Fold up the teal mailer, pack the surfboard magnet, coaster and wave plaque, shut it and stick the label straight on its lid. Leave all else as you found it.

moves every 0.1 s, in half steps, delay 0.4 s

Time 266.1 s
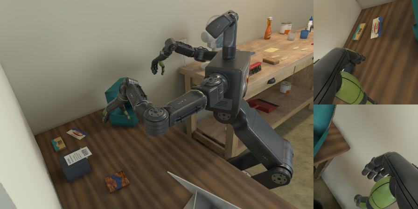C529 R486640608500600500412500548043t515518624i521576625m504575625r487576622l472578609e565625635 L429652492500600500599500488096t516513623i521394624m504393625r488393622l472395602e484613418

L516496454500490500500 B502503476
L516496453500492500500 B503502476
L517496454500492500500 B503502477
L515498457500490500500 B503503478
L516498455500490500500 B502503478
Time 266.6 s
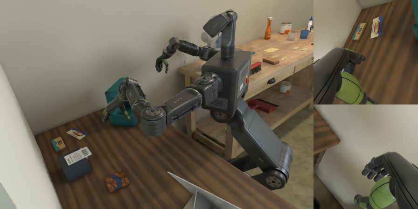C529 R493640616500600500417500556043t515518624i521576625m504575625r487576622l472578609e575625635 L429652492500600500599500488096t516513623i521394624m504393625r488393622l472395602e482612417

L516496455500492500500 B502502478
L516496456498492501500 B502502478
L516496460498492501500 B503503479
L514498461499492498500 B503503480
L512498460499492499500 B502502480
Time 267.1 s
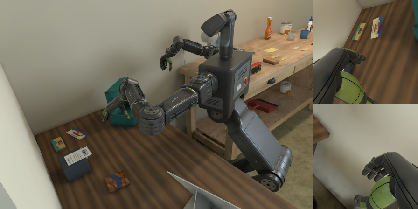C529 R502640624500600500423500564043t515518624i521576625m504575625r487576622l472578609e586625635 L429652492500600500599500488096t516513623i521394624m504393625r488393622l472395602e480610416

L513496461500492500500 B502502480
L517496462500492500500 B502502481
L515496463500492500500 B502502482
L513498465500494500500 B502502483
L512498467500494500500 B502502483
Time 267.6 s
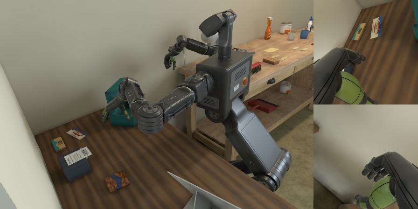C529 R509640629500600500428500569043t515518624i521576625m504575625r487576622l472578609e593625633 L429652492500600500599500488096t516513623i521394624m504393625r488393622l472395602e479608416

L510498469500494500500e526502481 B502502484
L511496470500494500500e526506480 B502502485
L513496471500494500500 B501501486
L511498472500494500500 B501501486
L511498475499494502500 B501502487
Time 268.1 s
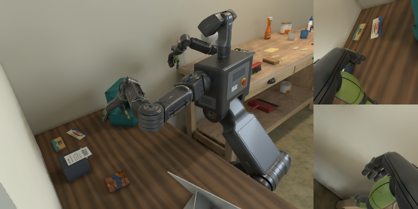C529 R515640633500600500432500574043t515518624i521576625m504575625r487576622l472578609e599625632 L429652492500600500599500487096t516513623i521394624m504393625r488393622l472395602e480607416

L509496476 B502502487
L508498475500496500500 B502501488
L508498478500496500500 B501501489
L509496482500496500500 B501501491
L508496483500496500500 B501501491
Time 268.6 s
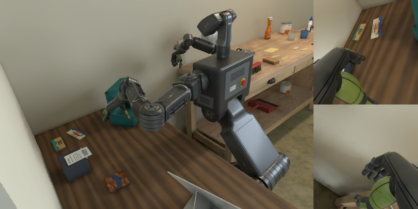C529 R521640636500600500437500577043t515518624i521576625m504575625r487576622l472578609e605624630 L429652492499600500599501487096t516513623i521394624m504393625r488393622l472395602e480607417

L505498484500496500500 B501501492
L505498486 B500501493
L507498488500498500500 B501501494
L507496490 B501501495
L505498494500498500500 B501500495
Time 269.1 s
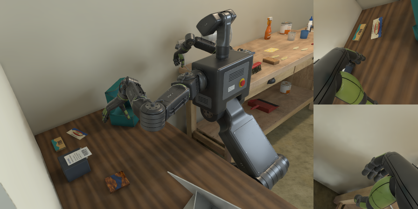C529 R524640638500600500439500579043t515518624i521576625m504575625r487576622l472578609e608624630 L429652492500600500599500488096t516513623i521394624m504393625r488393622l472395602e481607417

L502498494 B500500496
L504496495500498500500
L505496496 B500500499
L502498497
hold
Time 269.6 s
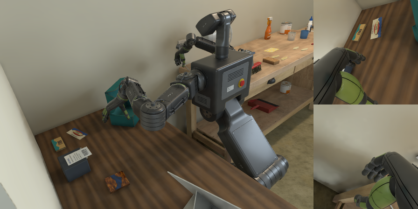C529 R526640639500600500441500581043t515518624i521575625m504575625r487576622l472578609e610624629 L429652493500600500599500487096t516513623i521394624m504393625r488393622l472395602e482606417

L502498501
hold
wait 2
E512498
E538494
E572489
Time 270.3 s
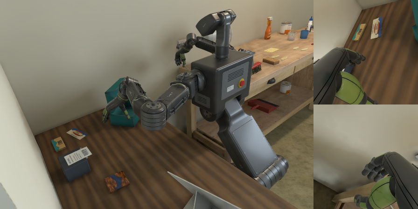C529 R527640639500600500441500581043t515518624i521575625m504575625r487576622l472578609e611624629 L429652492500600500599500488096t516513623i521394624m504393625r488393622l472395602e482606417

E600484
E613482
E607483
E582487
hold
hold
